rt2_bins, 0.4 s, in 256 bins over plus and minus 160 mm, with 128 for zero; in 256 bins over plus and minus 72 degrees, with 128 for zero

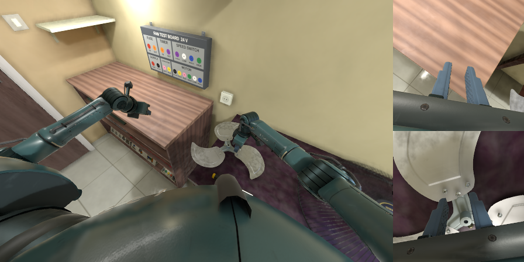R 550 -123 793, 0 0 -100, -89 45 0, 34. L 550 362 960, 61 0 -79, 1 -100 0, 23. Base. Head 11 49. Camera 106 16 1393, 65 13 -75, 20 -98 0

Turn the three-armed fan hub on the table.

0 128 128 137 128 128 184 167 128 128 128 128 128 128 202 128 128 128 128 128
